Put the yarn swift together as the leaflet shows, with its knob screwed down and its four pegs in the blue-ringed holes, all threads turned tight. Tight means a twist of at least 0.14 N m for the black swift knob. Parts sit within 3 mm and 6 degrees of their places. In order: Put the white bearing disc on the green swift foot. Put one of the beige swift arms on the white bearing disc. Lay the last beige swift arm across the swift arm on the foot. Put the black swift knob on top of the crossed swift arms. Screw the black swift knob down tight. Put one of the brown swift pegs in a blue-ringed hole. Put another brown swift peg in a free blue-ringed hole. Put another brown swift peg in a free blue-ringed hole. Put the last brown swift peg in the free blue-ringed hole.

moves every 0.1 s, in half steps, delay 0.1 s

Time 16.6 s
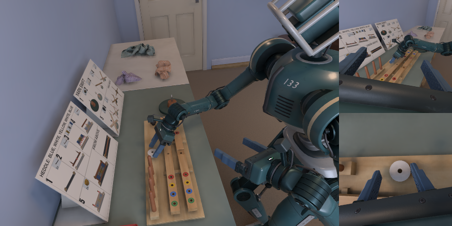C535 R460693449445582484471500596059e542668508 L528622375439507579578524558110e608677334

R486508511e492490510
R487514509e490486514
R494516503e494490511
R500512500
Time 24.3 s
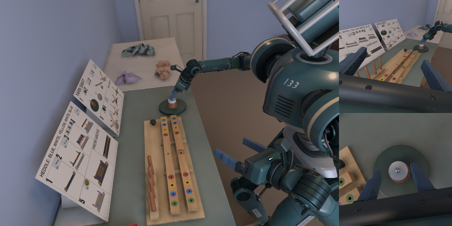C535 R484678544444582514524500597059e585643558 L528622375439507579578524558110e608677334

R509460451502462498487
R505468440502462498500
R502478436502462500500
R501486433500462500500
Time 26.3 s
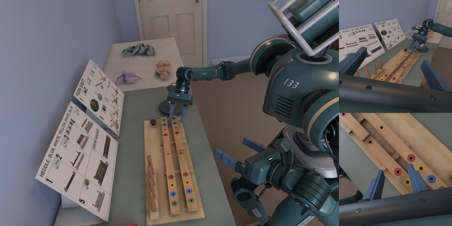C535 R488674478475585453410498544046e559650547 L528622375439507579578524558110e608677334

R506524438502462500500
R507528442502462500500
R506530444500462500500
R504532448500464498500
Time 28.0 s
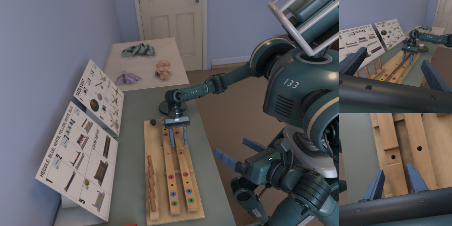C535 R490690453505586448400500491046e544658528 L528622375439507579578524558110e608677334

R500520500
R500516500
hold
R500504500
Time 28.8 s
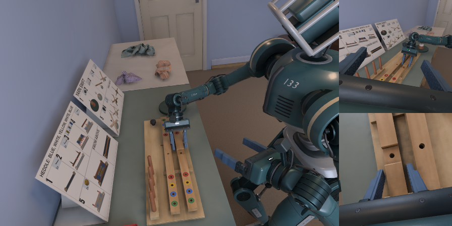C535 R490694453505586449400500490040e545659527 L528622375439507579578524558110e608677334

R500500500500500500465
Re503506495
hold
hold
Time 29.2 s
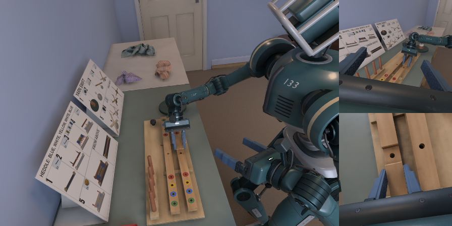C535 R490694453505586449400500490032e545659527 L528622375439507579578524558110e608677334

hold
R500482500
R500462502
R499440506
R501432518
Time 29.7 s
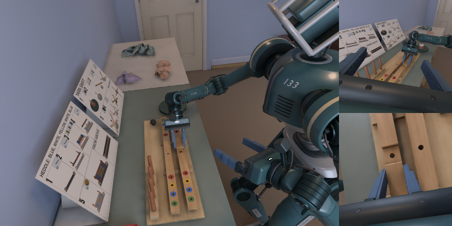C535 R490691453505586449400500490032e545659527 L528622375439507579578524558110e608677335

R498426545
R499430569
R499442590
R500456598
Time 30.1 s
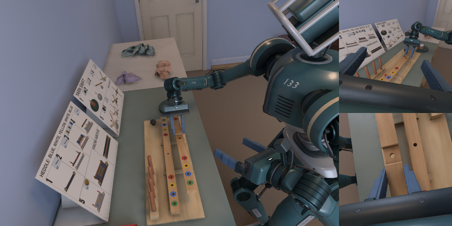C535 R490676461505586449400500490032e544652533 L528622375439507579578524558110e608677335

R500464604500502500500
R500470606
R498474608e535472542
R498478606
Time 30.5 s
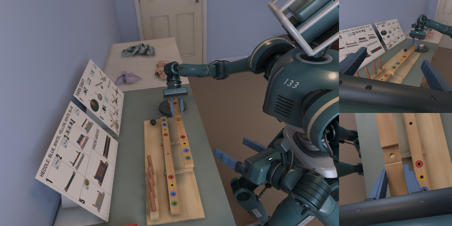C535 R490668483505585448400500491032e551645545 L528622375439507579578524558110e608677335

R500484606
R500486608
R499490610
R499494610502502498500
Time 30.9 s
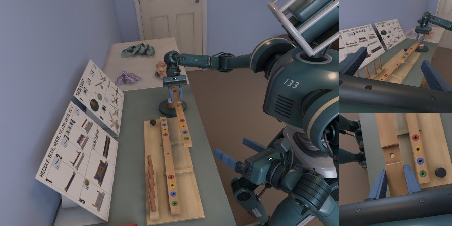C535 R491664505504585448400499490032e558639552 L528622375439507579578524558110e608677335

R499498610
R499502610
R499508610
R498512608
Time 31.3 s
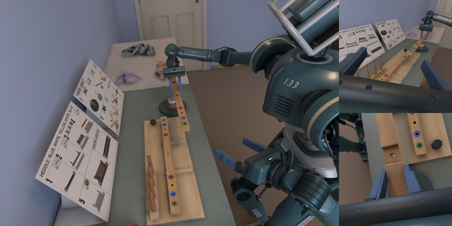C535 R491664528505585448400500491032e561634556 L528622375439507579578524558110e608677335

R499520600e492482502
R498530588e487484498
R498536562e489496494
R498534533e491506494
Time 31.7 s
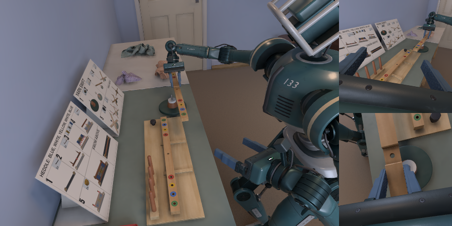C535 R491668549505585448400500491032e559630556 L528622375439507579578524558110e608677335

R498522511
hold
hold
hold
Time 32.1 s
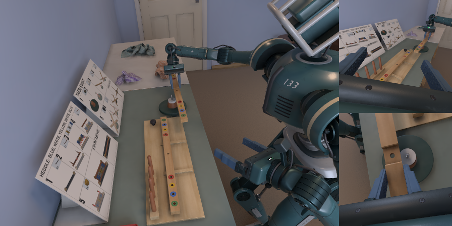C535 R491673554505586449400500491032e558631555 L528622375439507579578524558110e608677334

R482498499
R465496497
R458502494
R469508496
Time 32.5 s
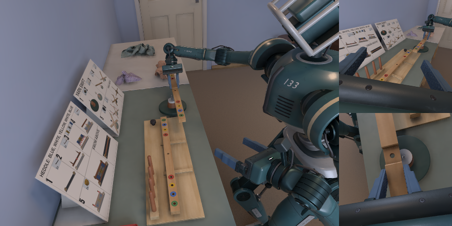C535 R487673553505586448400500491032e554631553 L528622375439507579578524558110e608677334

R481514497
R494516499
R500516500
R500514502
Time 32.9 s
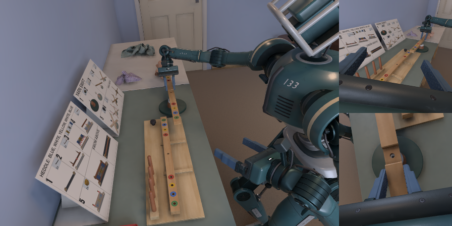C535 R483675553505586449400501491032e548631549 L528622375439507579578524558110e608677334

R500508500
hold
hold
hold
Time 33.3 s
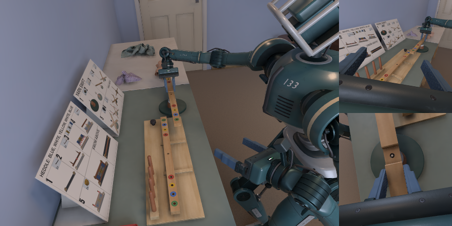C535 R483677553505586449400501491032e548632549 L528622375439507579578524558110e608677334

hold
R500512500
R500526500
R500532500
R500526502
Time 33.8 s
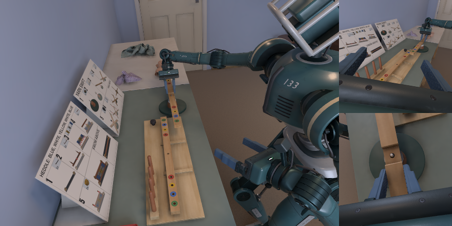C535 R483681553505585448400500491032e548633548 L528622375439507579578524558110e608677334

hold
R500504502
hold
hold
R500500502500500502516
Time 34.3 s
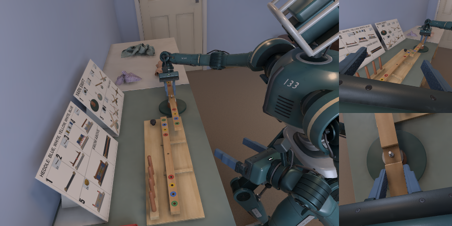C535 R483684553505586448400500491032e547634548 L528622375439507579578524558110e608677334

hold
hold
hold
hold
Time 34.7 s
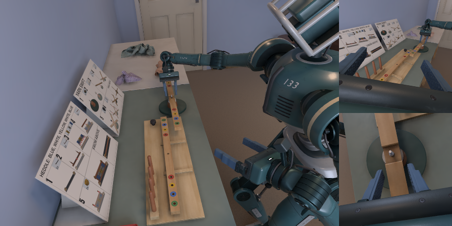C535 R483684553504586449400500491048e548634548 L528622375439507579578524558110e608677334

hold
R498480502
R499460504
R499442494
R497436476502500500504
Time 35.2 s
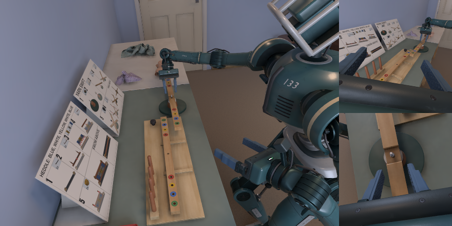C535 R483678553504586449400500491048e548632549 L528622375439507579578524558110e608677334

R496442446
R496456415
R497476397
R496488393500500500500
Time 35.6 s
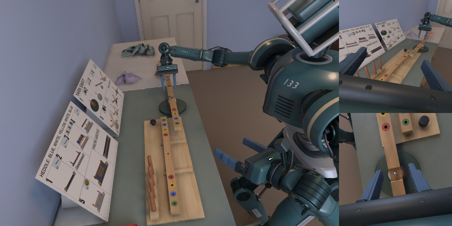C535 R482667540504586450400500491052e551631551 L528622375439507579578524558110e608677334

R495496391502500500500e498526488
R495500389
R493504391500500500503
R493508391500500500500
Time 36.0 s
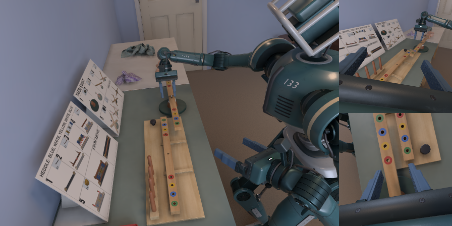C535 R480667518504587451400500491052e551636549 L528622375439507579578524558110e608677334

R493510391500500500496
R494514393
R496518393502500502500
R496522395
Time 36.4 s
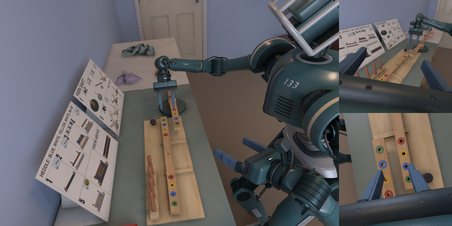C535 R479669495504588452400500491049e546641543 L528622375439507579578524558110e608677334

R494526395
R494530395502500500500
R495534397
R495536399
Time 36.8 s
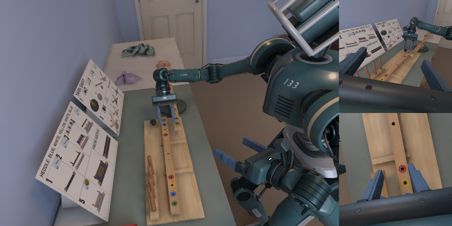C535 R478674476504588454400500491049e540646534 L528622375439507579578524558110e608677334

R496542407e479528443
R497546421500500502500e486528446
R498544445
R498534470
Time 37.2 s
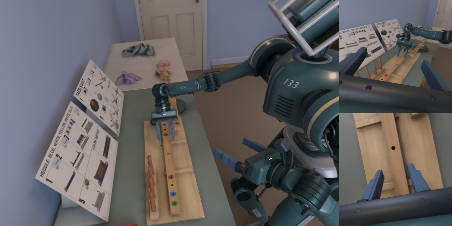C535 R476684455504589454400500491049e535651522 L528622375439507579578524558110e608677335

R500520488
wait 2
R500500500
R500502500
R501510494502500500500
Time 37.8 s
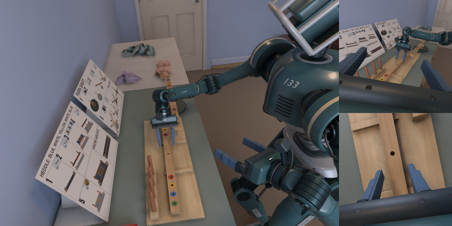C535 R476688453504589454400500491049e535653520 L528622375439507579578524558110e608677335

R502518487
R502524489
R501526496
R500522500
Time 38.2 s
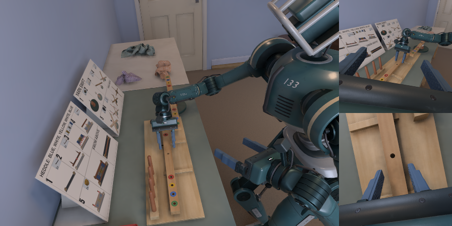C535 R476691451504589455400500491049e535654518 L528622375439507579578524558110e608677335

R498518500
hold
R500504500
hold
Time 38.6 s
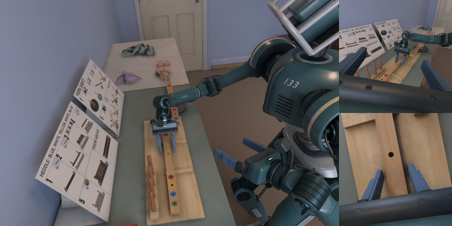C535 R476695451504589455400500491049e535655518 L528622375439507579578524558110e608677335

R500500500500500500460
R500500500500500500460
R500500500500500500460
R500500500500500500463
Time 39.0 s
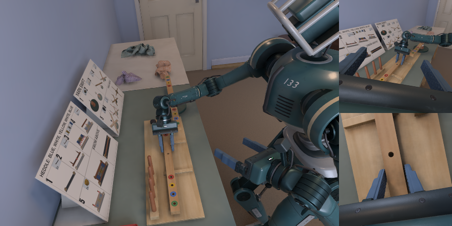C535 R476695451504589455400500491033e535655518 L528622375439507579578524558110e608677335

hold
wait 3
R500480500
R500460502
R500438502
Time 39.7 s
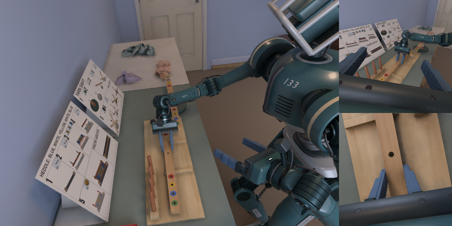C535 R477694451504589455400500491032e535655518 L528622375439507579578524558110e608677335

R505426507
R512412518498502500500
R519406533498506500500
R528416550500516498500
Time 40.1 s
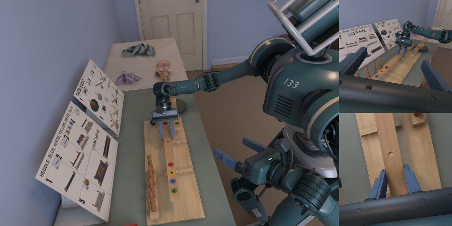C535 R478677454503589455400499493032e533650521 L527622375439507579578524558110e608677335

R534438559500526498500e531490557
R537460564500534498500e544498561
R534474563498536498500
R530482563500538498500
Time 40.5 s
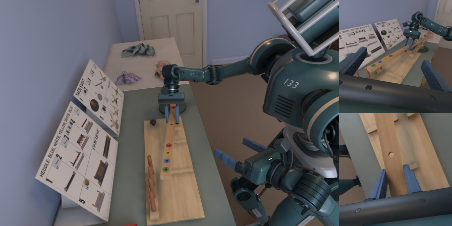C535 R484665464496589455400500509032e539647532 L528622375439507579578524558110e608677335

R527486564500538500500
R525486566500538500500
R523488569500536500500
R520492572500536498500
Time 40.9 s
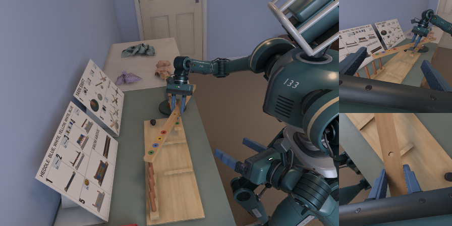C535 R491661479482589459408500540032e551644545 L528622375439507579578524558110e608677335

R516494572500538498500
R512496573500538500500
R510500573500538500500
R508502576500536500500
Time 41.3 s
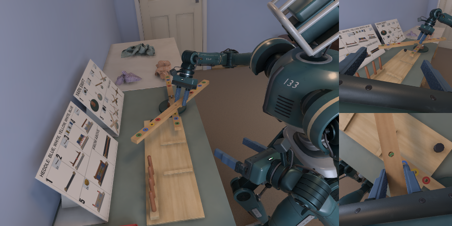C535 R494660494471589465423500563032e564637556 L528622375439507579578524558110e608677335

R506504576500536498500
R502506575500536498500
R499508571502536498500e547360522
R495510572502536500500e530348507
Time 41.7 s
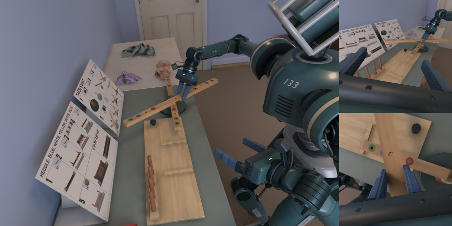C535 R495662510463589474442501582032e577621564 L528622375439507579578524558110e608677335

R494510574502538500500
R491512579500540500500
R492518575500538500500
R493526569500536500500
